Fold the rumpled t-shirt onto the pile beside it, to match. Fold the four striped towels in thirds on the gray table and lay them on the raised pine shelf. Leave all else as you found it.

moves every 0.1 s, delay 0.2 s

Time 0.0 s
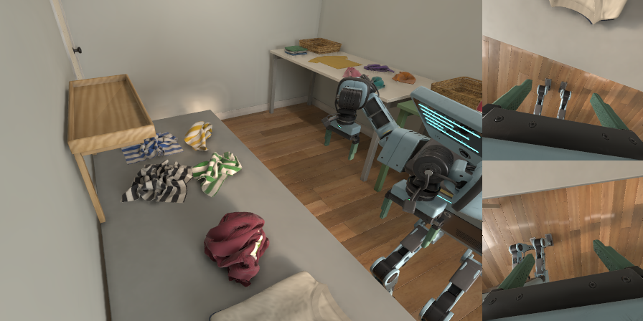C534 R597656487499600500446500584110e633617554 L612654382499600500445500584110e674619342

hold
B501499500
B504495499
B509490498
B513486496
B517481495
B521477494
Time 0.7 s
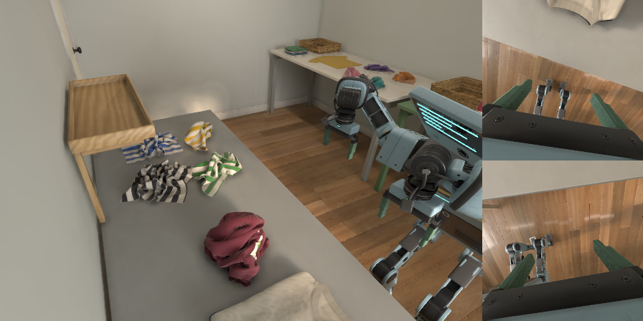C534 R594656489499600499446500584110e629617556 L609654384499600500446500584110e669619343

B524474494
B527470493
B530467492
B532465491
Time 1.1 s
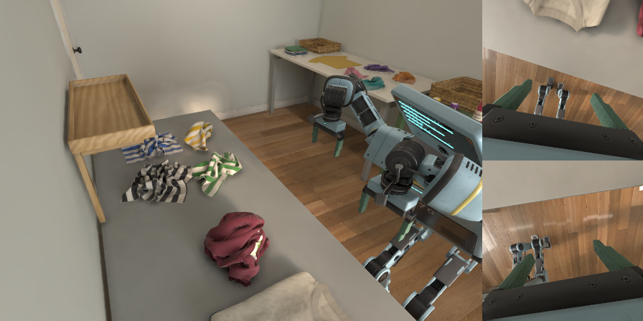C534 R582656494499600499448500585110e616617561 L594654389499600500447500585110e652619348

B533464491
B534463491
B534462491
B534462491
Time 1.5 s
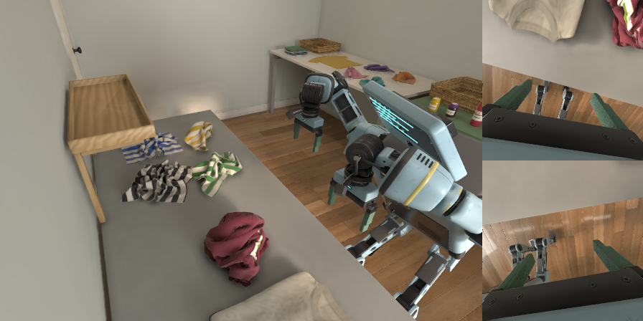C534 R563656503499600499450500587110e599617569 L573654398499600500449500586110e629619355

B533463491
B532464491
B531466492
B529469492
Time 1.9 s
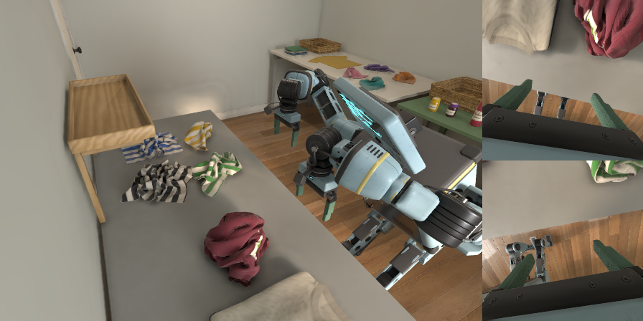C534 R543656513499600499452500588110e581617578 L550654408500600500452500588110e606619363

B525472493
B522475494
B519479495
B515484496
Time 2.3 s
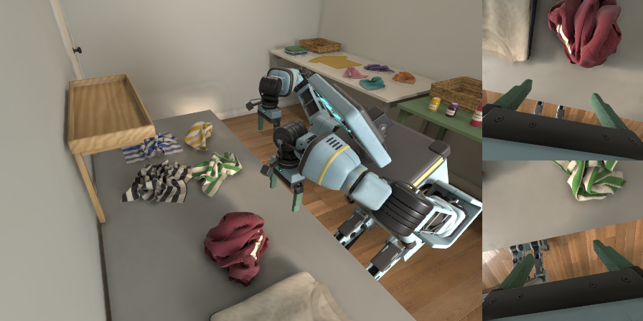C534 R527656522499600499454500589110e568617586 L532654416500600500454500589110e588619370

B511488497
B506493498
hold
hold
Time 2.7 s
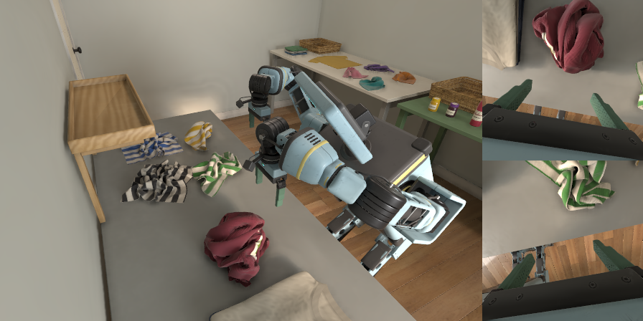C534 R519656526499600499455500590110e562617589 L523654420500600500455500589110e580619373

hold
hold
hold
hold
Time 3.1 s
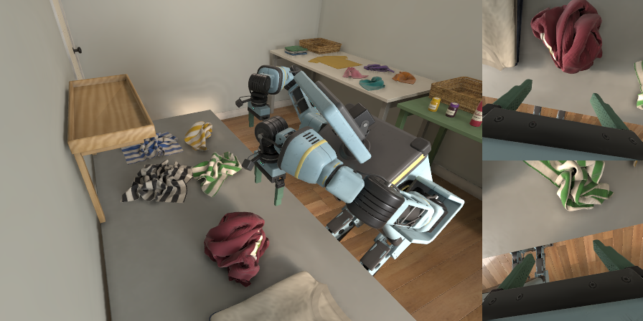C534 R520656526499600500455500590110e562617589 L523654420499600500455500589110e580619373

hold
L494503488499500501493
L487507476499500503487
L484509469499500504500
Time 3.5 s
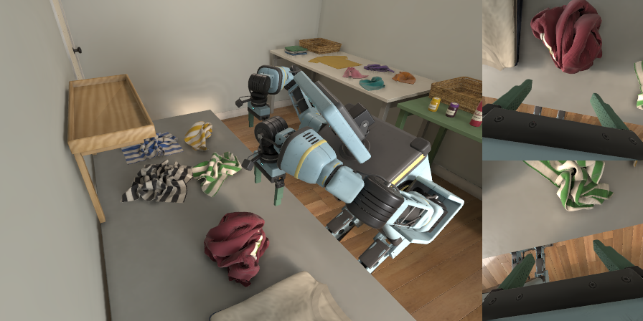C534 R520656526499600499455500590110e562617589 L522654419499600499455500589108e580620372

L485509470498500504493
L485508471498500503500
L485508472498501503493
L485508471498501504500e505504490
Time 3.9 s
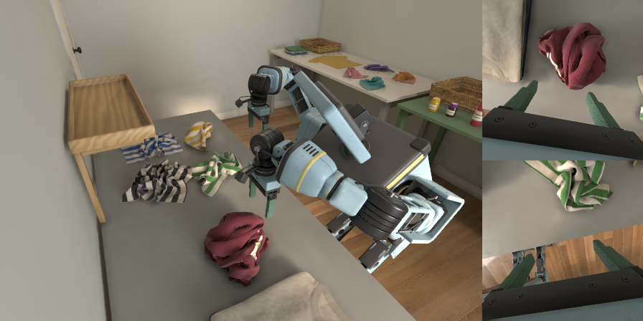C534 R520656526499600499455500590110e562617589 L516658406494600497455500589090e581623367

L485509470498500504494
L485507471498500504500
L485508471498500503493
L485508471498500503500
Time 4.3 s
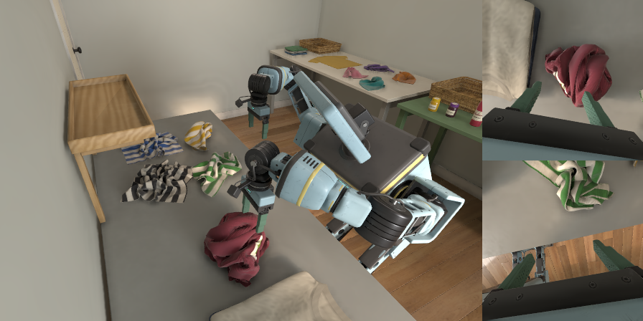C534 R520656526499600499455500590110e562617589 L510662393489599494455500590077e582626363

L486508473499500503500
L491505483
L497501494499500501500
hold
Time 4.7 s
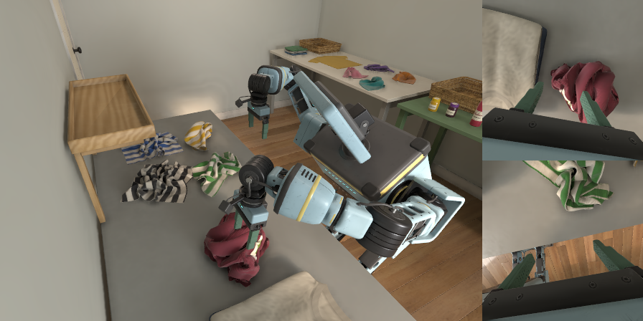C534 R520656526499600500455500590110e562617589 L504665382485599493455500590070e582629361

hold
L499506500500506499497
L497512499501512498496
L496516499501515497500e496507500
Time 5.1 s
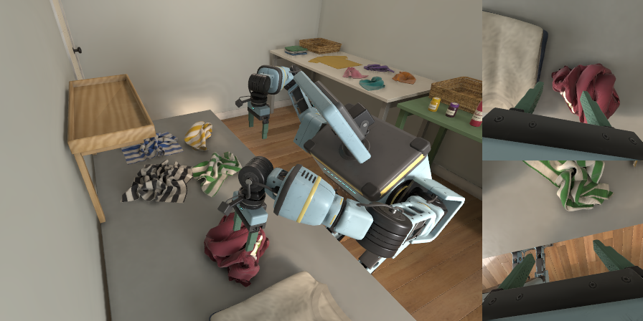C534 R520656526499600499455500590110e562617589 L504665382485599492459501591067e582630361

L497515499500515497500
L498515500500515496500
L498516500500515496495
L498516499500515497500
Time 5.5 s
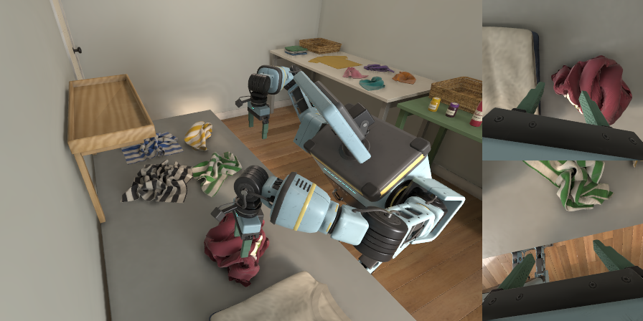C534 R520656526499600500455500590110e562617589 L503672382489599496480501598066e580633361

L498517499501515497500
L498517499501515497500
L499518500500514497496
L499517500500514497500
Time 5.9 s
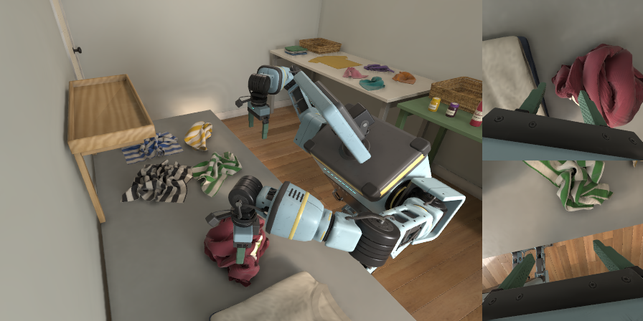C534 R520656526499600500455500590110e562617589 L502679381493600499503501600061e578638361

L500518500500515497500
L500518500500515497500
L500519500500514497500e497507502
L500521500500509498500
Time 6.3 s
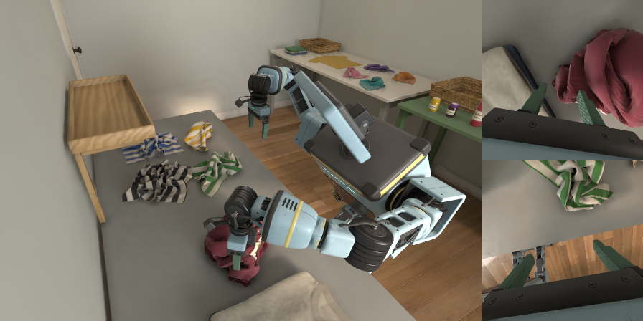C534 R520656526499600500455500590110e562617589 L502687381498600500524500597057e576643361

L500523500500503499497
L500526500
L500527500
L501526500
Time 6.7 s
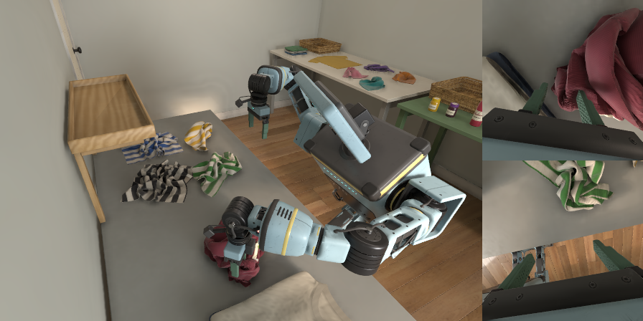C534 R520656526499600500455500590110e562617589 L502697381500600500532500595054e575647361

L500523500
L500518500
L500513499
L500510499500500500490
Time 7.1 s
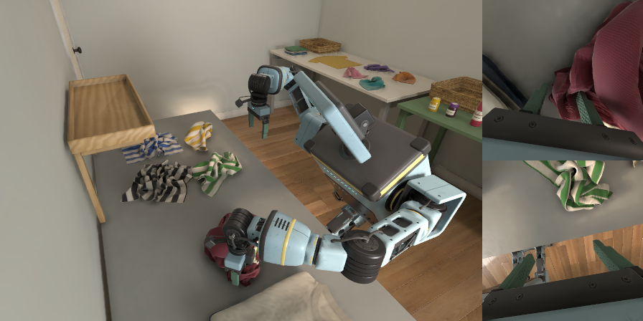C534 R520656526499600499455500590110e562617589 L502706382500600501532499595054e575652360

hold
L500509498
hold
L500509497498499499490
hold
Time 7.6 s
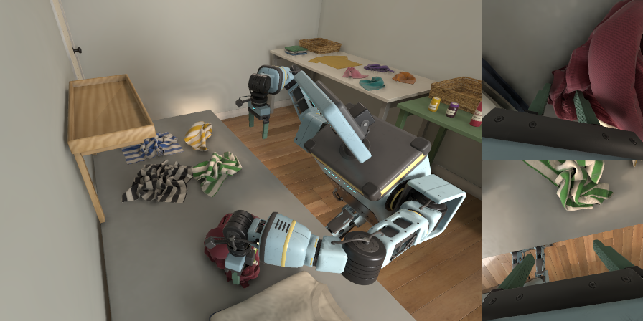C534 R520656526499600499455500590110e562617589 L502706382499600502532498595045e576653359

L500509497498500500497
hold
L500509496498499499490
L500509496498499499500
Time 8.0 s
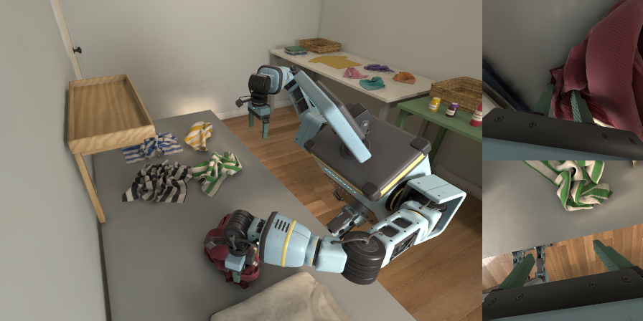C534 R520656527499600499455500590110e562617589 L502706382499600502532498595033e576653359

L500509496498500499496
hold
L500509496499500500490
L500509497499499500490e499499500
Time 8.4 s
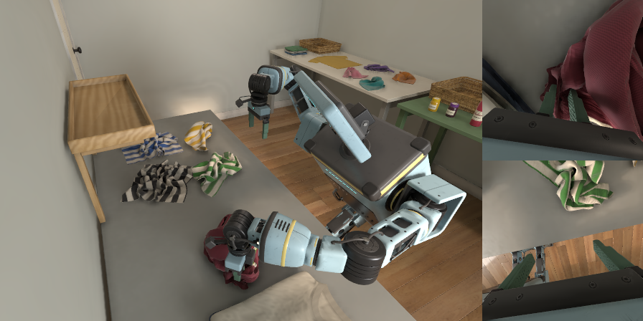C534 R520656527499600499455500590110e562617589 L502706382499600502532499595023e575653360

L500510497498499499492
hold
hold
hold
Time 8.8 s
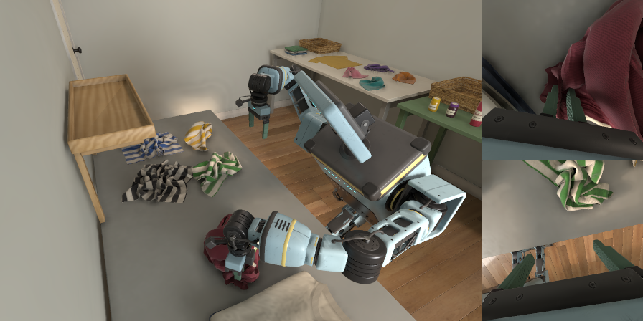C534 R520656526499600499455500590110e562617589 L502706382499600501532499595011e576651360

hold
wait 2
L499501499500500500503
hold
hold
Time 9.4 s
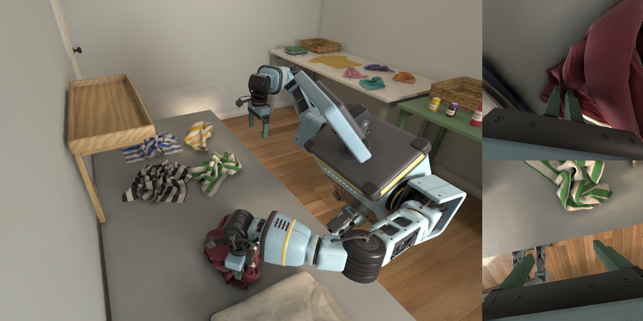C534 R520656526499600499455500590110e562617589 L502705382499600501532499595013e576651360

L500503500500500500497
hold
hold
Le499504500
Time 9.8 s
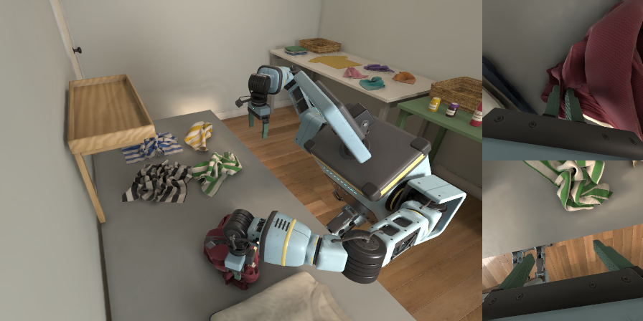C534 R520656526499600499455500590110e562617589 L502705382499600501532499595012e576651360

L500503500e498515499
Le498521499
Le499522499
Le498522501
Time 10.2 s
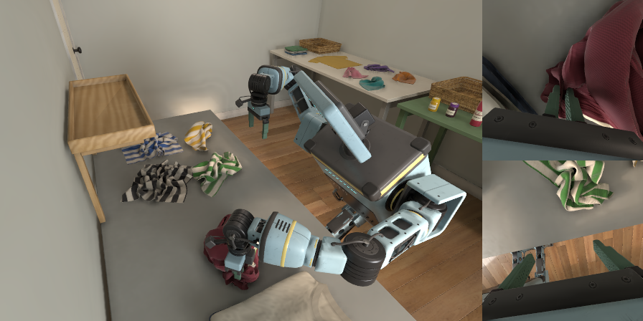C534 R520656526499600499455500590110e562617589 L502706382499600501532499595012e575656359

Le497523503
Le497522504
Le497522505
Le496522507
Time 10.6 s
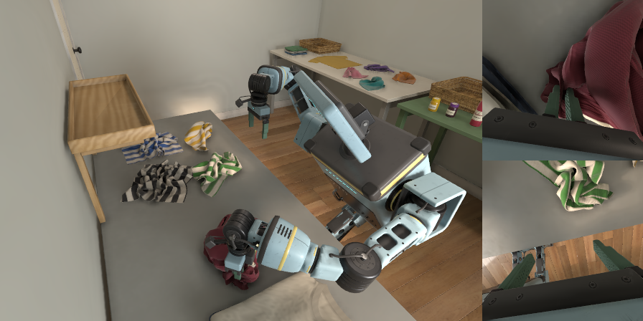C534 R520656526499600499455500590110e562617589 L502706382499600501532499595012e575665360

Le497521508
Le496520509
L499501500500500500494e497518509
L499491503500499502494e498503503
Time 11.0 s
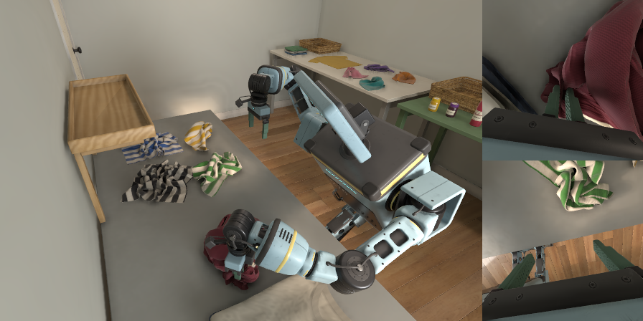C534 R520656526499600499455500590110e562617589 L502706382499600501532499595012e573673363

L499477507501497504495e501485495
L499468509501497505500e501476493
L499467509501497505500e500480496
L499467510501497505500e499483499
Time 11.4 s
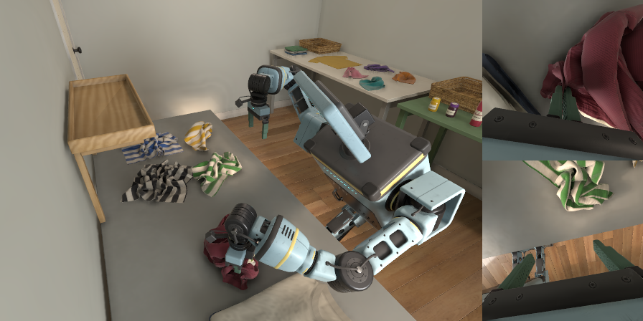C534 R520656526499600500455500590110e562617589 L501697384494600502529500596004e573669362

L500466510502497505490e500487500
L500466510502497505500e499486501
L500468510501497505500
L499468511501497507500
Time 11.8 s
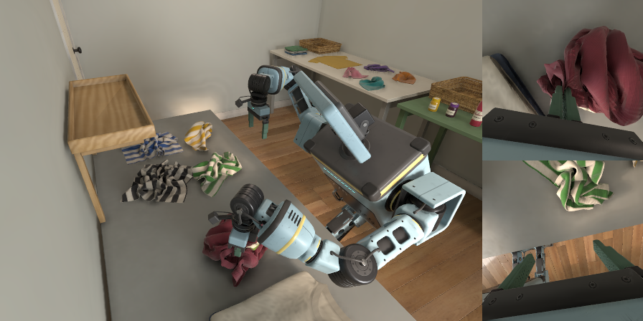C534 R520656526499600500455500590110e562617589 L501683388487599504525500597004e573663362

L499467512501497509500
L499468512501496509500
L499468512501496509500
L499468512501496509500
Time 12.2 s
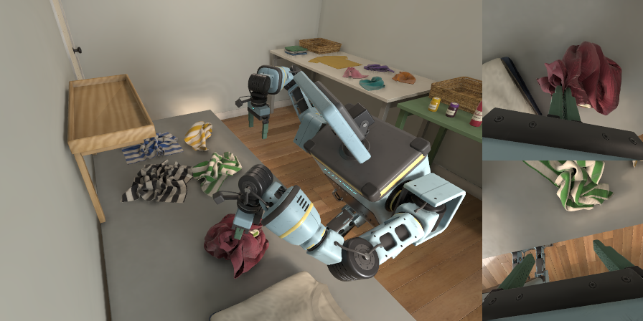C534 R520656526499600500455500590110e562617589 L501669393475597504520501598004e573657363

L500468512501496509500
L501468513501496509500
L501468514502496509500
L500468514501496509500
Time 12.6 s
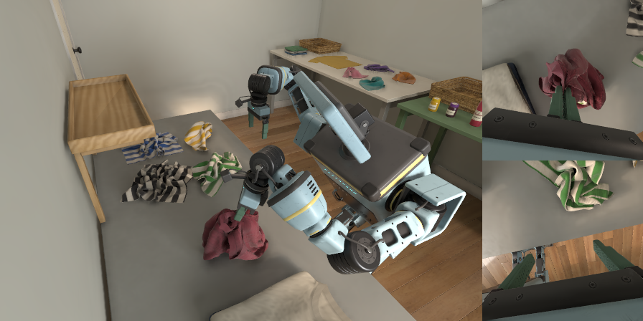C534 R520656526499600500455500590110e562617589 L501655399462592503514502599004e572652364

L500468513501496509500
L501468514501497509500
L502468515501497509500e501483505
L502468515501496509500e501480507
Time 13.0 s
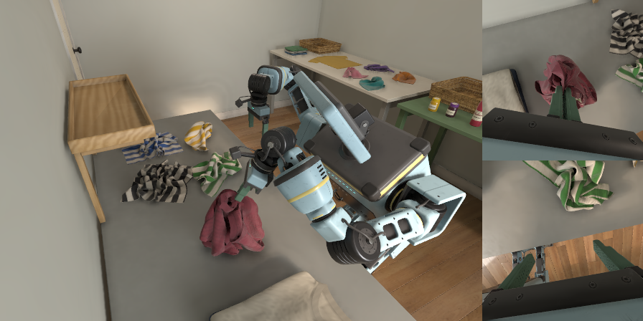C534 R520656526499600500455500590110e562617589 L501642405450587502508502600004e572646367

L502468515501496509500
L502470515501496509500
L502465516501496510500
L503468517502496510500
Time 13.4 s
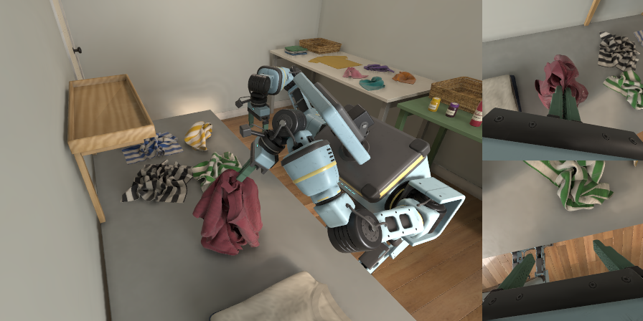C534 R520656526499600499455500590110e562618589 L501628411439579500503502600004e572638370

L503471516502496509500
L502481510
L500492504500499502500
hold
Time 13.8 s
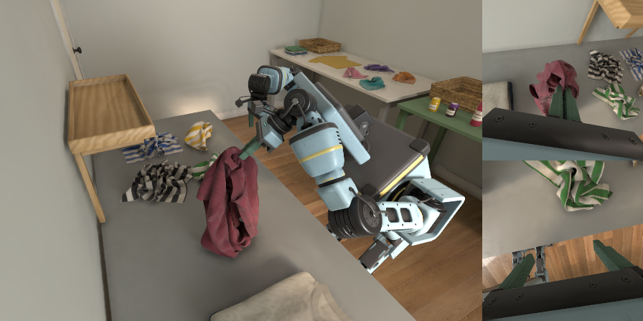C534 R520656526499600500455500590110e562618589 L503616418430571498497500600004e572632375

hold
hold
hold
hold
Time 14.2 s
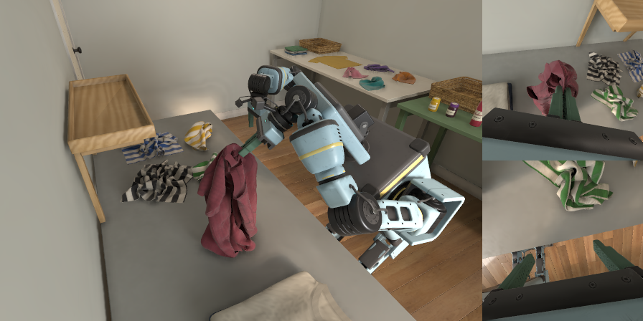C534 R520656526499600500455500590110e562618589 L502616418430571498497500600004e572632375

hold
R500499500 L500499500
R500495500e500497501 L501495500e499499502
R501490500e499492501 L501489500e498495505
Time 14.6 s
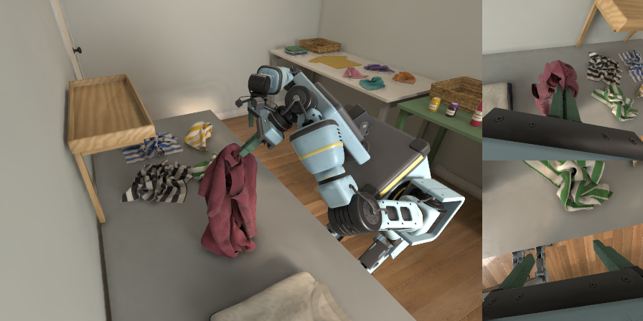C534 R520656526499600499455500590110e562618589 L502616418430571498497500600004e572632375

R501484501e500486502 L501483500500500501500e499489506
R501480501e501481501 L501478500e500485506
R500475500e501478499 L501474500e500481508
R500476500500500501500e501479499 L500476500e500481508
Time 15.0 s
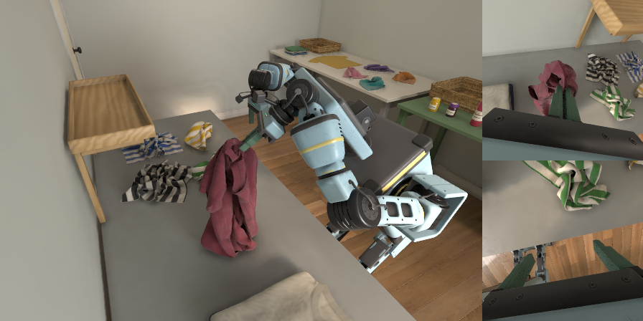C534 R520649527499600499455500590110e562612589 L503609418429571498498500600004e572627377

R500479500e501480500 L500478500e501482506
R500480500e501480500 L500480501e501482504
R500480500e501479499 L500480501e501482504
R500479500e501479499 L500478500e501481504
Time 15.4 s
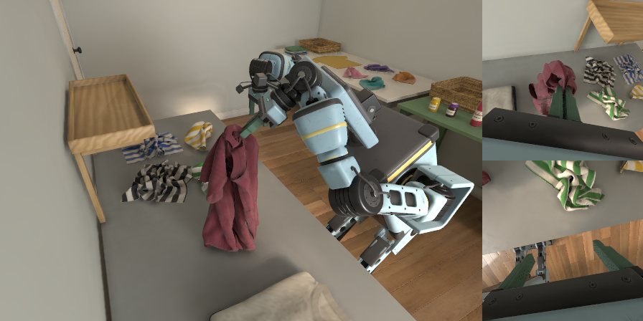C534 R520639526498600499455500590110e563603589 L503599418429571498498500600004e572619380

R500480500e501479500 L500479500e502481504
R500480500e501479500 L500479500e502481503
R500479500e501478500 L500478500499500501500e502481504
R500478500e501478500 L501477500e502480504
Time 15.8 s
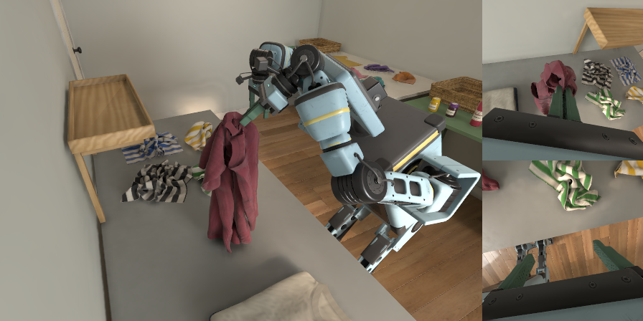C534 R520630526498600499455500590110e563594588 L503590418429571498498500600004e573611382

R500479500e501478500 L501479500e502481503
R500480500e502478500 L501480500e502481503
R500480500e502478500 L500479500e502481504
R501479500e502478500 L500478500e502480505
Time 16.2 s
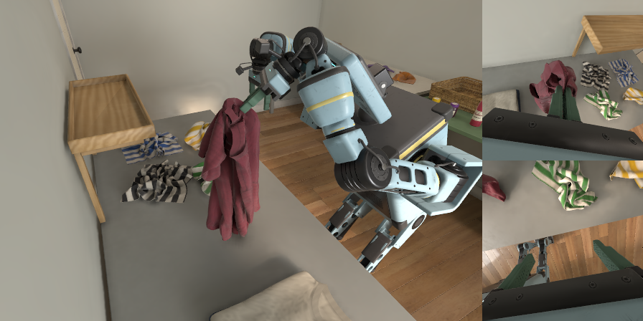C534 R520621526498600499455500589110e564584588 L503580418429570498498501600004e574602383

R501480500e502478501 L500479500e503481504
R500480500e502477501 L500480500e503481504
R500480500e502476500 L500480500e503481504
R499481500e502476500 L500482500e503482505
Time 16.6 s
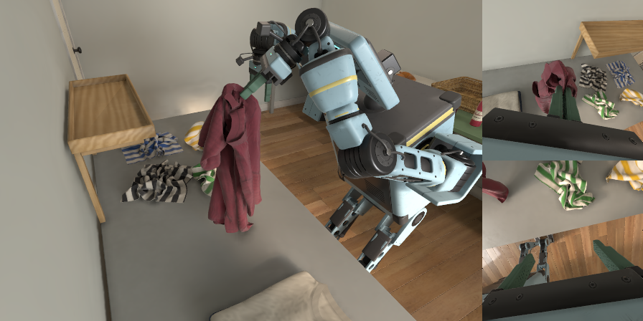C534 R520612526498600499455500589110e564575588 L503571418429570498498501600004e575594386

R499486500e500478501 L499486499e503486504
R499492500500500499500e499482501 L498493499501499500500e502492503
R499498499e498491500 L497499499501500499500e500499503
L498503499
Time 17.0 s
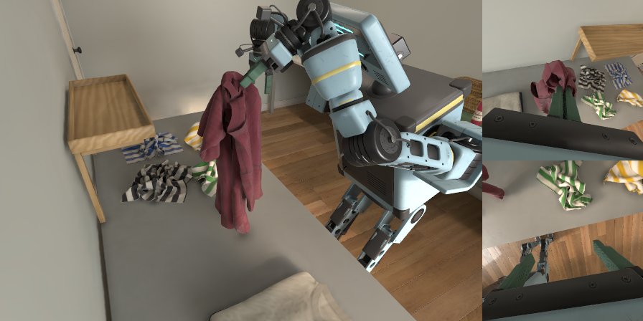C534 R520606526499600499455500589110e565565588 L503565418429570498497501600004e576588387

R500500500
hold
hold
hold
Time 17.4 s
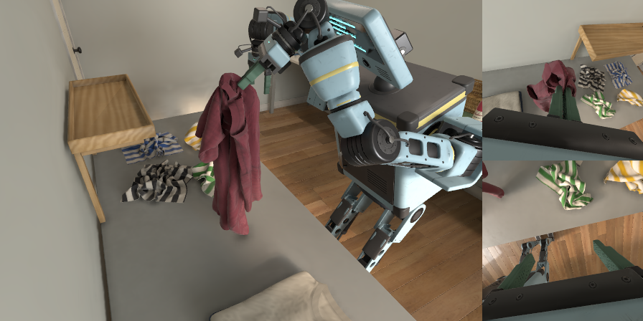C534 R520606526499600500455500589110e564565588 L502566417430571498498500600004e575589387

hold
hold
hold
hold
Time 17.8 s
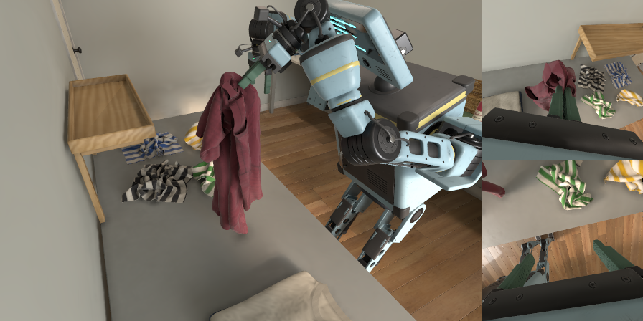C534 R520606526499600499455500589110e564565588 L502566418430571498498500600004e575589388

L500499500
hold
hold
hold
